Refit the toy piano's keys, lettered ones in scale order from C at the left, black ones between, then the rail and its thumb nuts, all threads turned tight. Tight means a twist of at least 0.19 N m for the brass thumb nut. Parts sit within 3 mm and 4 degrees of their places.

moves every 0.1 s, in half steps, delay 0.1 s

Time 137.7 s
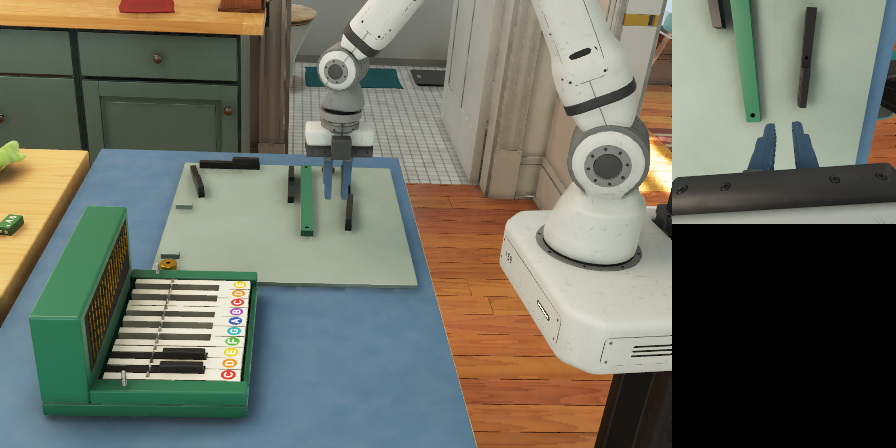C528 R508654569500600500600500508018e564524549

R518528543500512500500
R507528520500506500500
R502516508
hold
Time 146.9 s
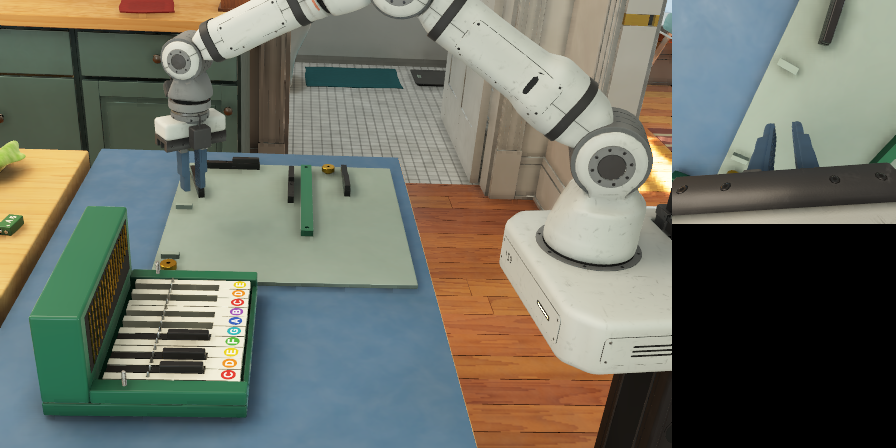C528 R444654572501600499583500556018e526557551

R486502632502536500500
R487504618500528502500
R490510598500522502500
R493522562502514500500
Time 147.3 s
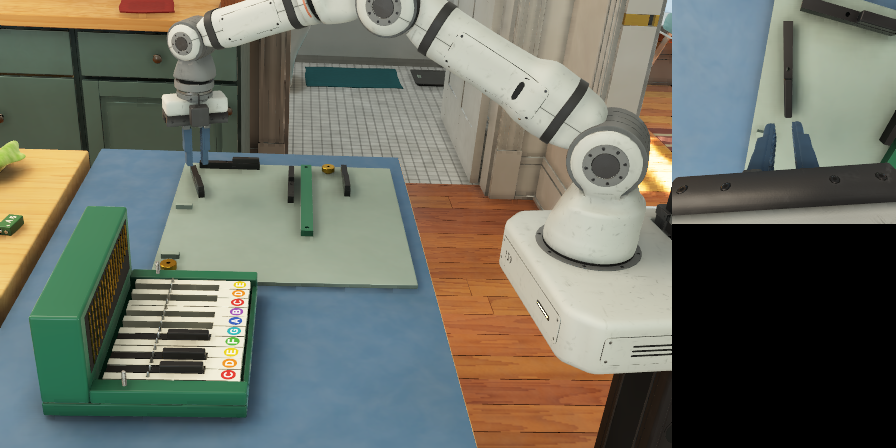C528 R441654599500600499594500535018e524568565

R497530532502508500500
R498522510
R500508504
hold
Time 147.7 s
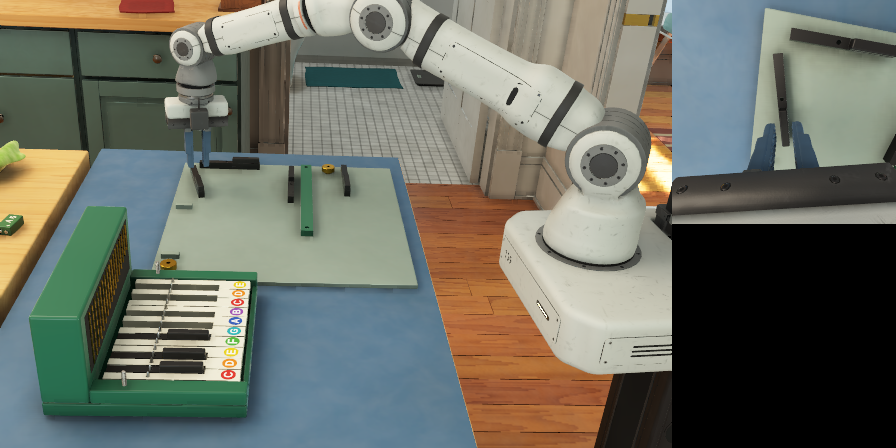C528 R440659605500600500595500530018e522575570

hold
R500516498
R498532498500502500500
R498540500
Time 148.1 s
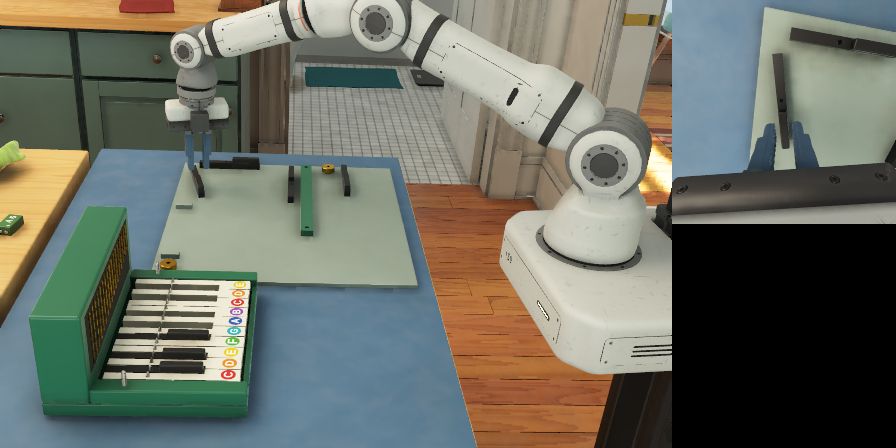C528 R440661605500600500595500530018e522576570

R498532502
R502518500
hold
hold
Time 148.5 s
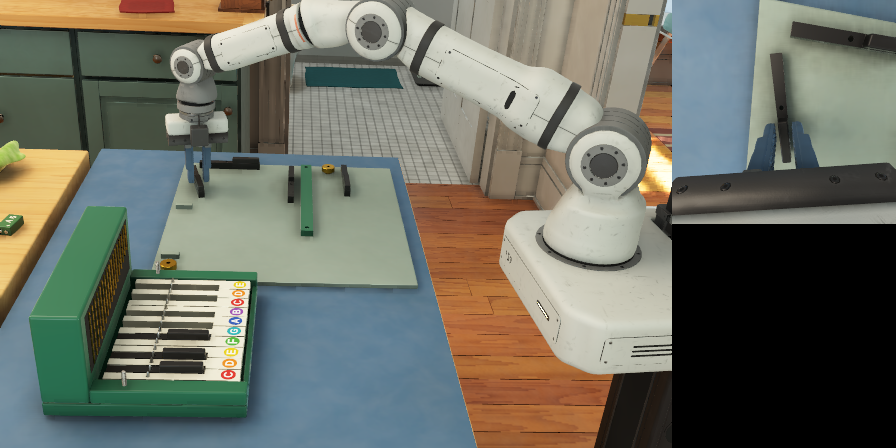C528 R440667605500600500596500529018e521579571

hold
R500500500500500500482
hold
hold
R500498500
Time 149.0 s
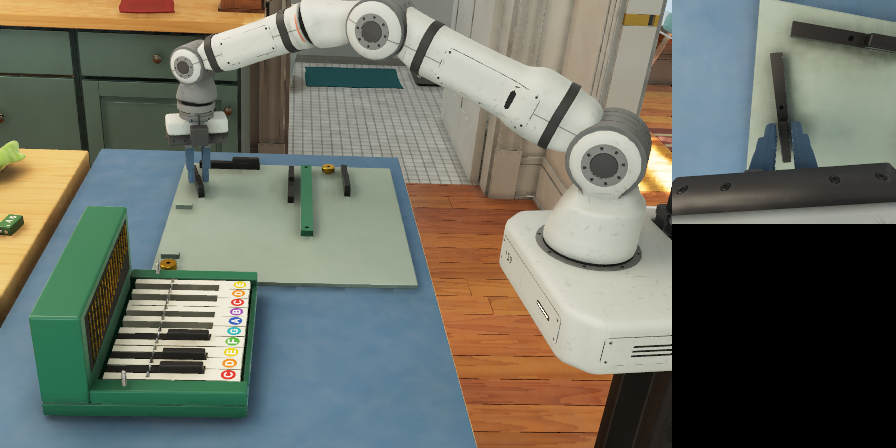C528 R440667605500600500596500529012e521579571

hold
hold
R500496500
R500476500
R502454498
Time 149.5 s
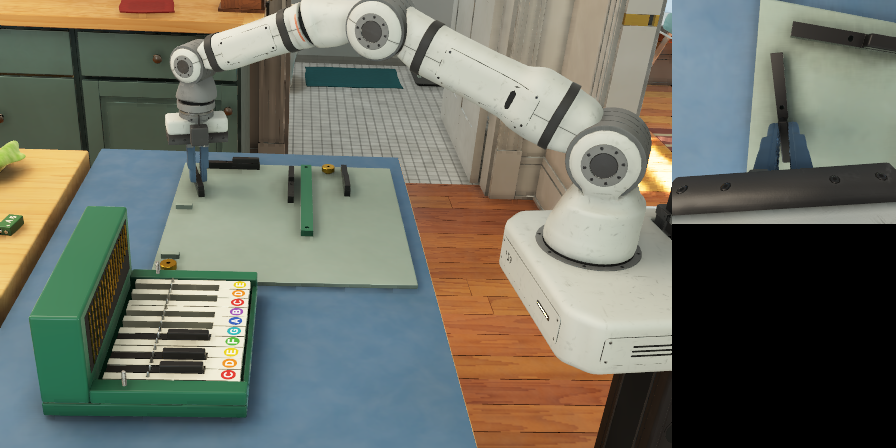C528 R440666605500600500596500529010e521579571

R507434482500496500500
R512428460500490500500
R521444427500482498500
R531472397500472498500
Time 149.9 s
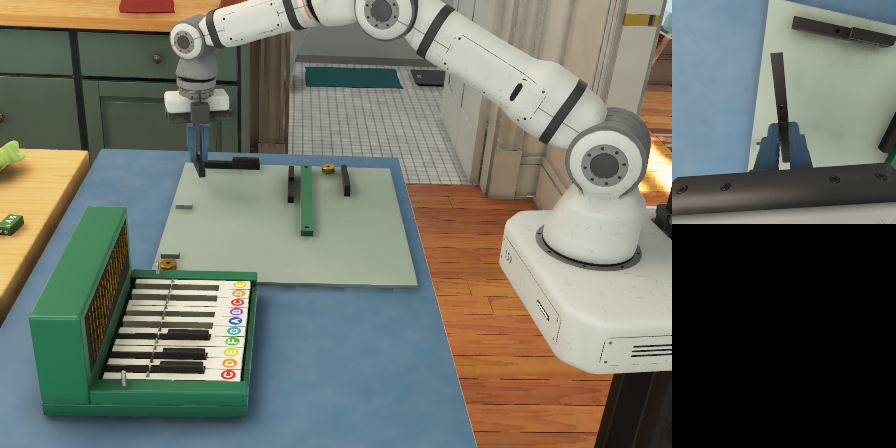C528 R441653599500600500594500534010e524570568

R535490379500464500500
R540496374500460500500
R540496372500456500500
R538498370500452498500
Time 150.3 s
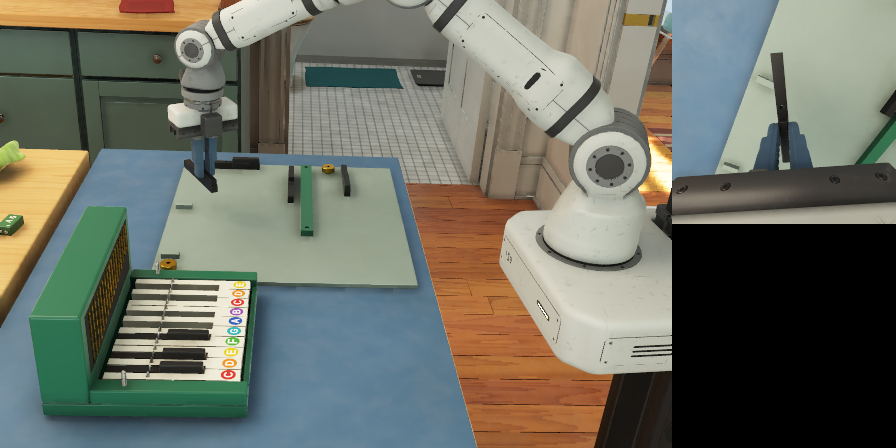C528 R449651574500600501582500557010e529554555

R534498369500450498500
R532500367498450500500
R528500367498450500500
R524498367500450500500
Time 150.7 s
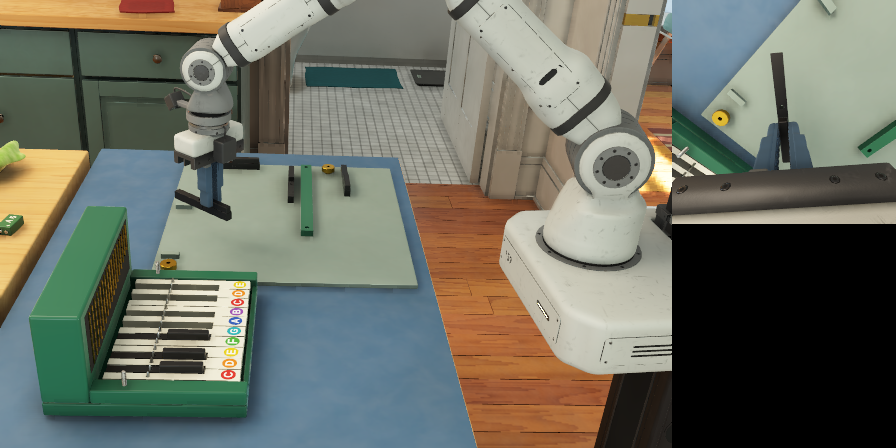C528 R456651546500600501556499583010e534545541

R516498367500450500500
R514500366500452500500
R510500364498454500500
R510500364498458500500
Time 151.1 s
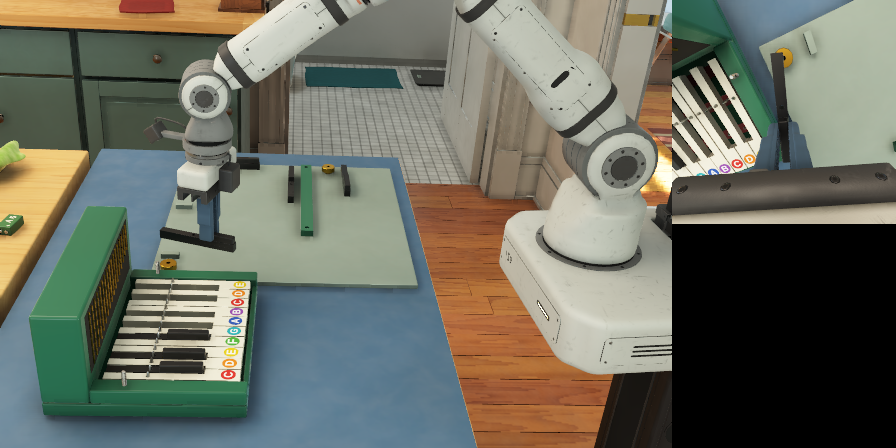C528 R459651518499600502523499597010e536543527

R508502366500462500500
R506502370500468500500
R499506388498480500500
R492510412498492500500
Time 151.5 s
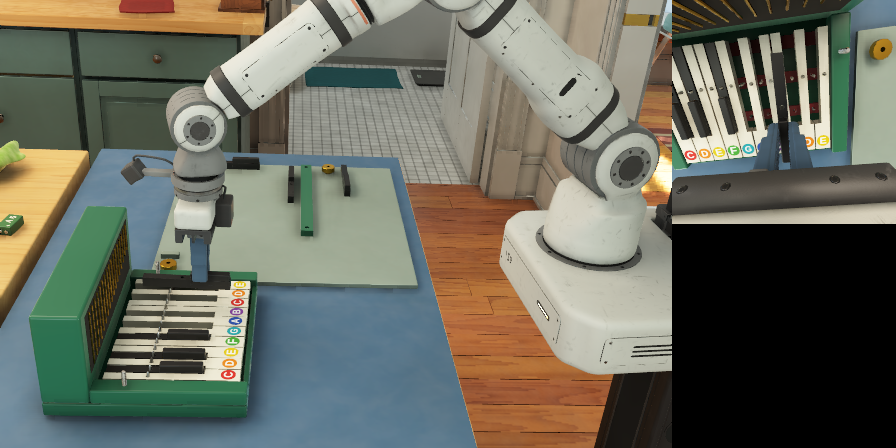C528 R460651490499600501497499600010e536545514

R480518447
R473522475
R480516493
R492506500
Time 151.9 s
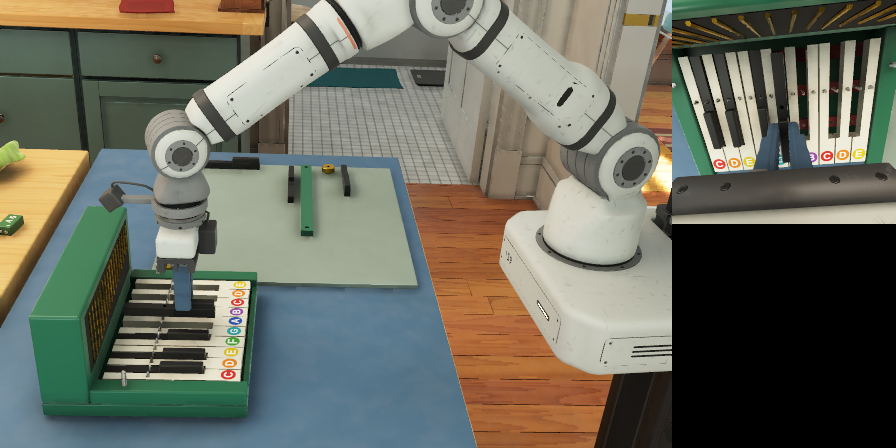C528 R455655480500600501495499600010e533552507

hold
hold
hold
R498504500500498498500
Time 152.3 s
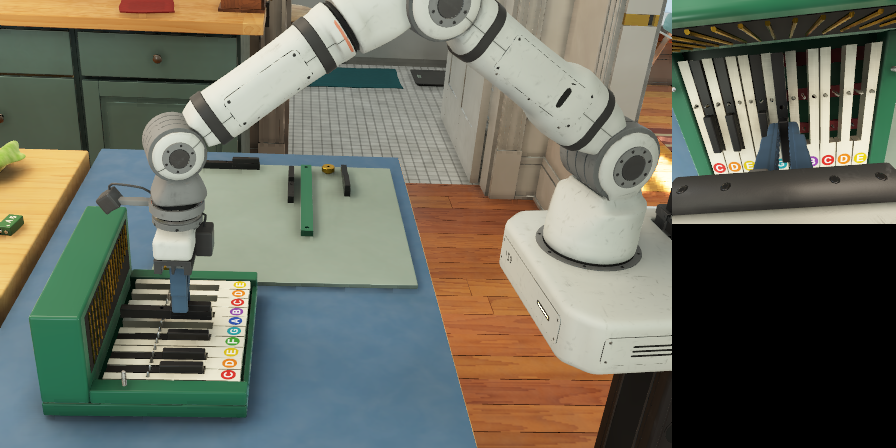C528 R455655480499600501495499600010e532553507

R498506500
R498508500500500498500
R500506500
R500506500
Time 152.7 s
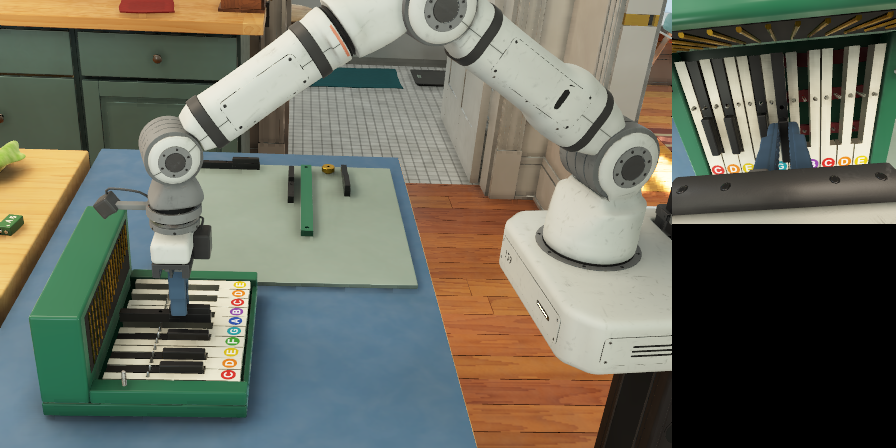C528 R454657480501600501495499600010e531554507

R500508500
R500508500
R500510502
R500510502
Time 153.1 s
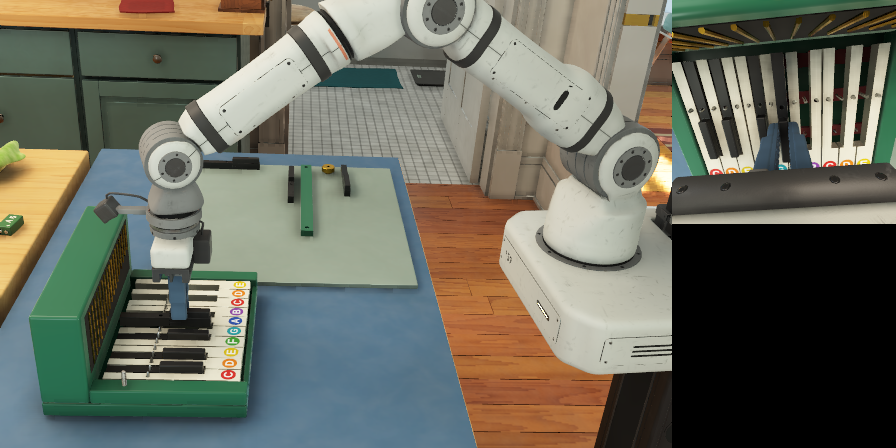C528 R454659480501600501495499600010e530555506

R500510500
R502510500
R502510500
R500508500
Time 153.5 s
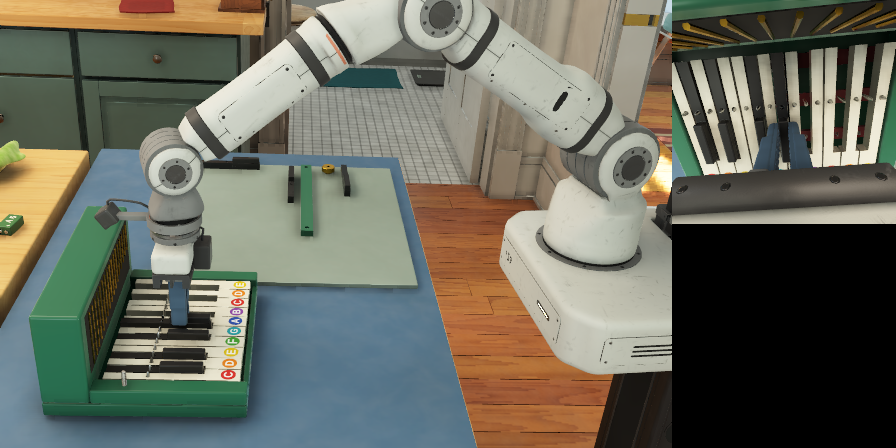C528 R454661480501600501495499600010e530556506

R500508500
hold
hold
R500500500
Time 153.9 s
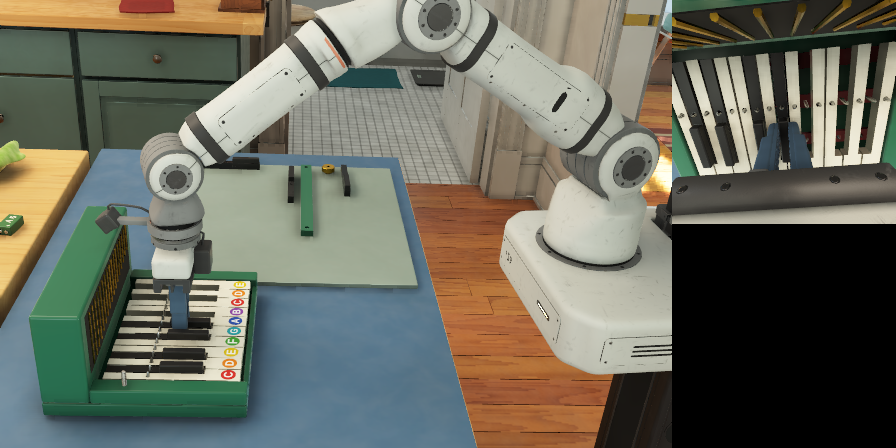C528 R454662480500600501495499600010e529557506

hold
R500500500500500500510
R500500500500500500508
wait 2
R502496500
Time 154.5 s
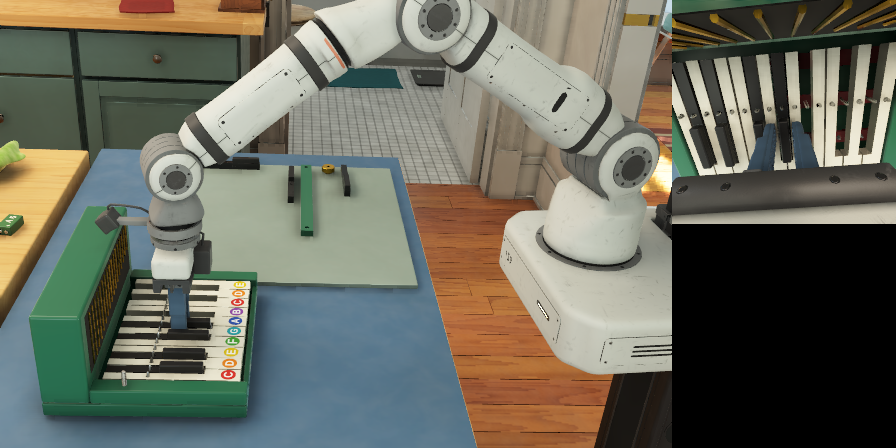C528 R454662480500600501495499600018e529557506

R502478500
R502460504
R505452522500496500500
R510456544500490500500
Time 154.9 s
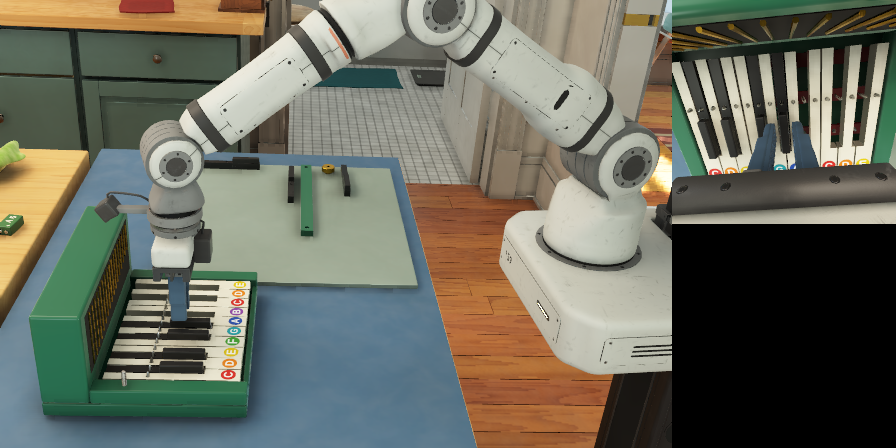C528 R454658480500600501495499600018e530555507

R515472577500482500500
R519490603500474500500
R525502619500466500500
R527502625500462500500
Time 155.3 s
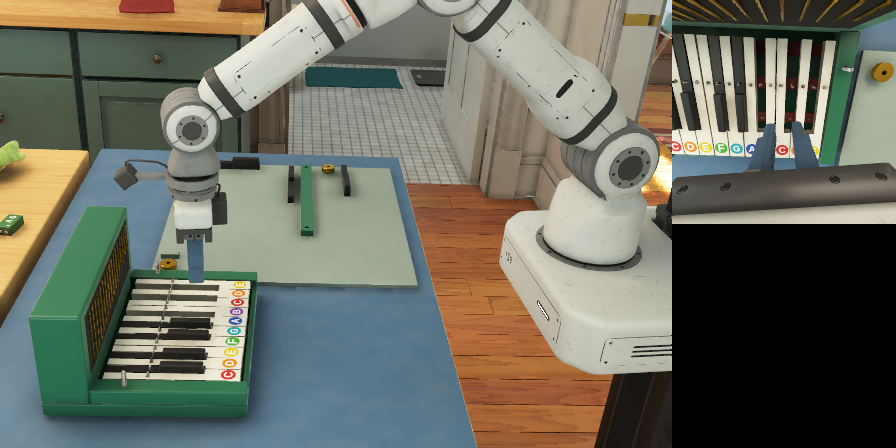C528 R458653498500600500479500598018e535547515

R526500627500460500500
R526500627502458500500
R527502625502454500500
R527502625500452500500
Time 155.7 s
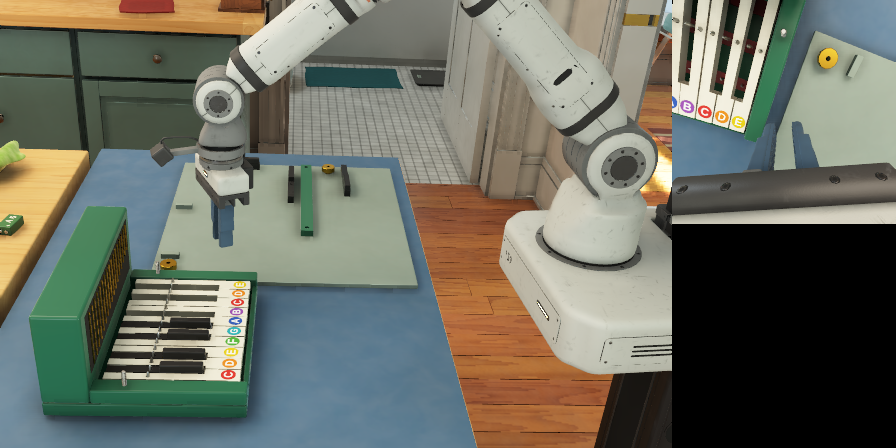C528 R464653525500600501451500587018e539541528

R526500627500450500500
R526500627502450500500
R527500625502450500500
R527502625500452500500
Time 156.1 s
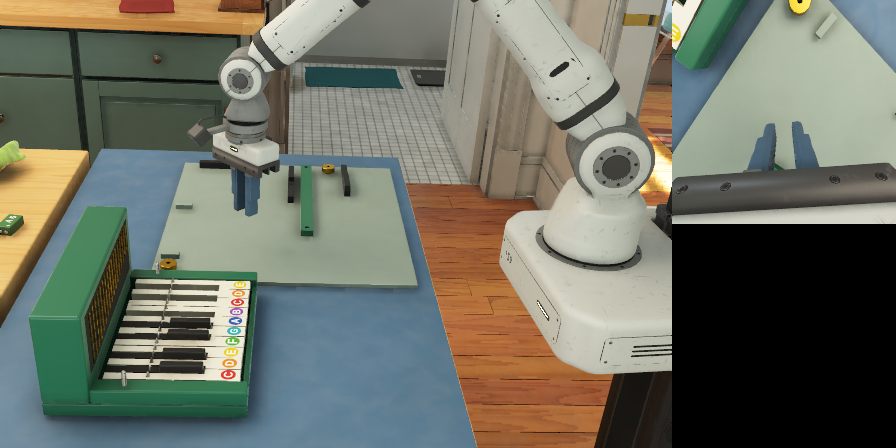C528 R470653551500600500423500564018e542538540

R526502627500452500500
R526502627502452500500
R526500627502454502500
R526500627502458502500
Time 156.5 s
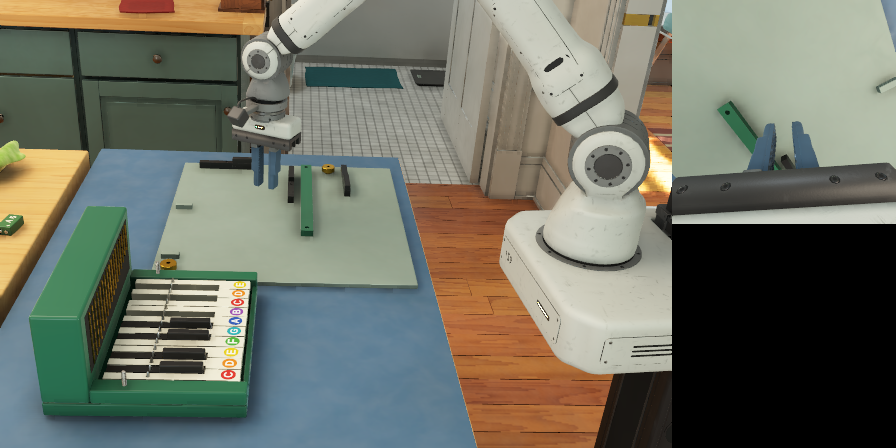C528 R476654574500600500407500538018e545538553

R526502627502460500500
R527504621502464500500
R523506607500470500500
R520508587500478500500
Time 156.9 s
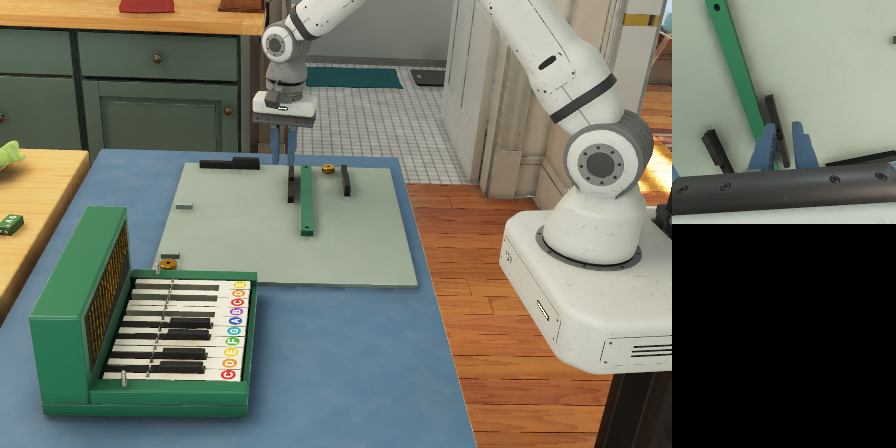C528 R482654601500600500400500509018e547540566

R514520557502486500500
R507528528502492500500
R502520510
hold
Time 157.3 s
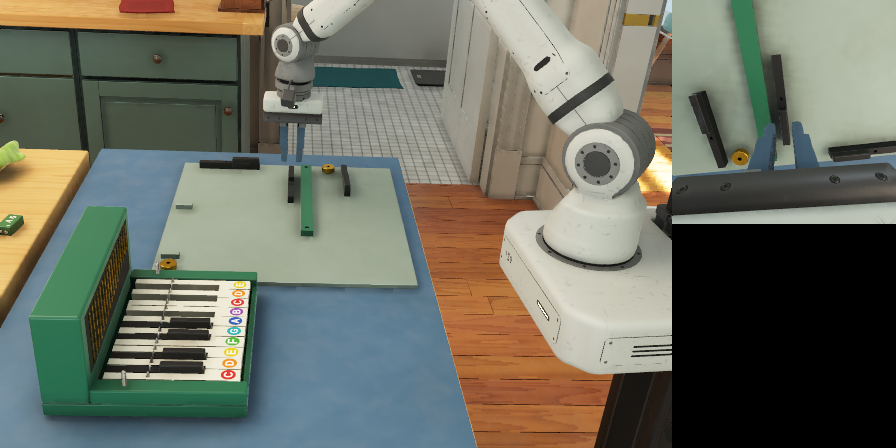C528 R485659614500600500400500497018e547544573

hold
hold
R500518498500498500500
R500536498500494500500
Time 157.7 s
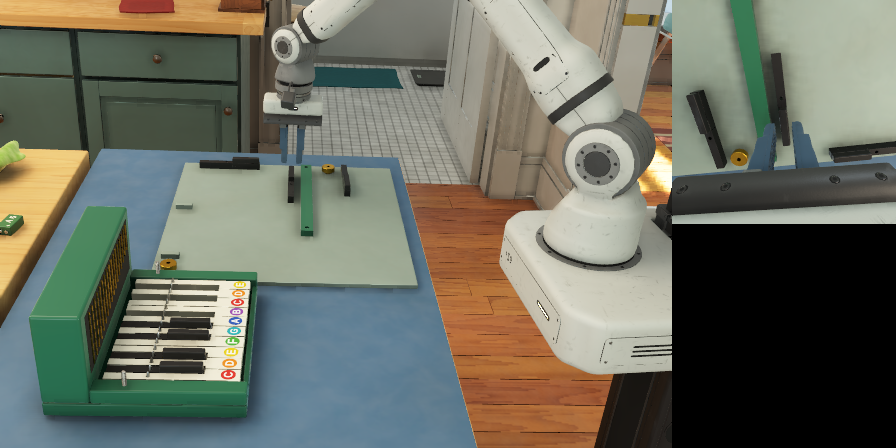C528 R485659614500600500400500497018e547544574

R500542498
R500534500
R502518500
hold
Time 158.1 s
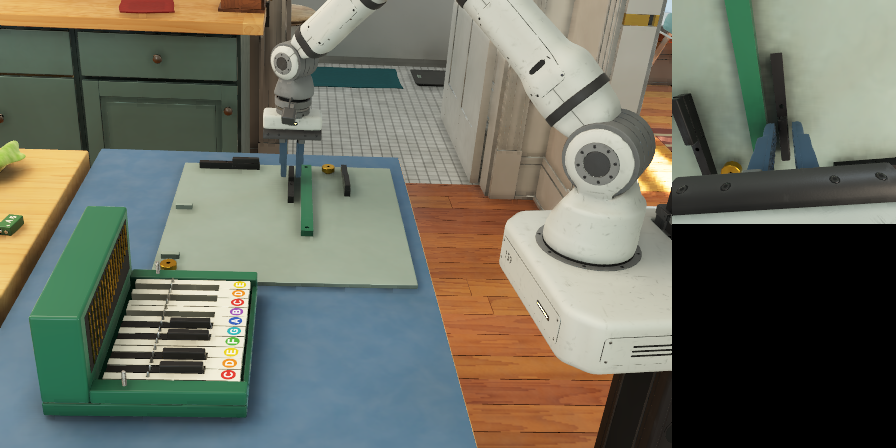C528 R485667614500600500400500494018e544548575

hold
hold
R500500500500500500482
hold
hold
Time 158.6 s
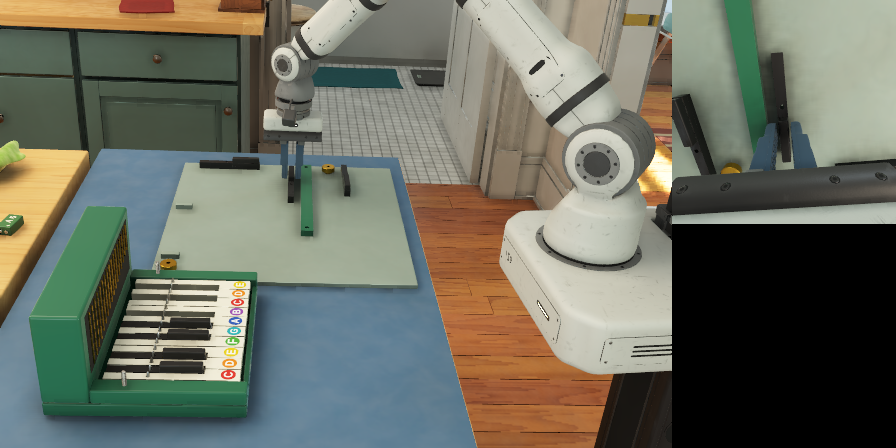C528 R485667614500600500400500494011e544548576

hold
R500486500
R500464500
R498442490500502500500
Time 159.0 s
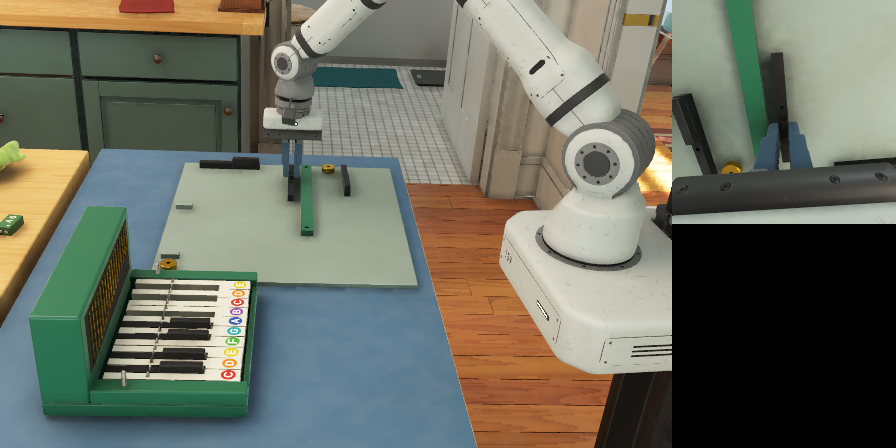C528 R485665614500600500400500494010e544548575

R495428472500506500500
R489436439500516500500
R484460407500528500500
R479484381498538498500
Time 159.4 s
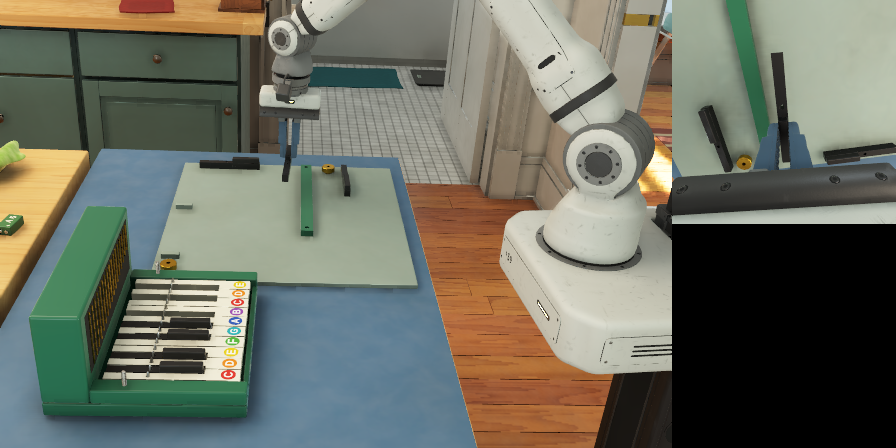C528 R483652605499600501400499503010e548541569

R476496369498544498500
R476498367498550500500
R476498365500554500500
R476500365498558500500
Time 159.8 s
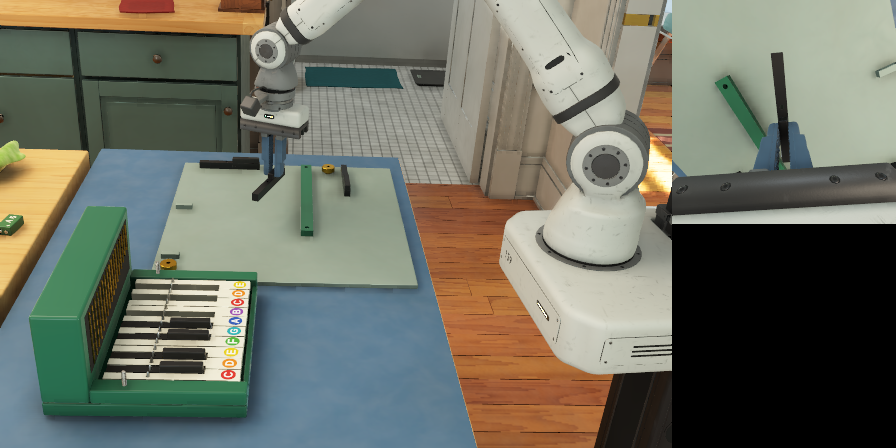C528 R478651582500600501405500531010e547536556

R476500365498560500500
R476500365498560500500
R476500365498560500500
R476500365498560500500
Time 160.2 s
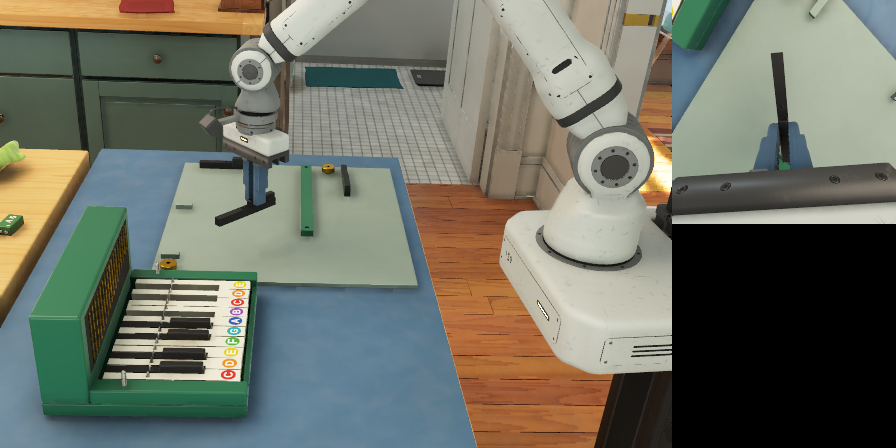C528 R472651550500600501430499572010e545535543

R476500365500558500500
R476500365500556500500
R476500365498552502500
R476500367498548502500
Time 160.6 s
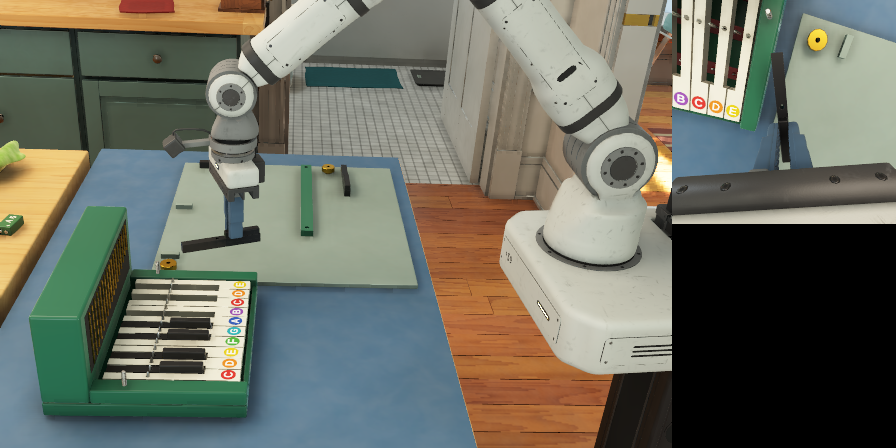C528 R467651521500600501465499594010e542538529

R476498367498544500500
R475502375500534500500
R473508393500520500500
R469514425498508500500
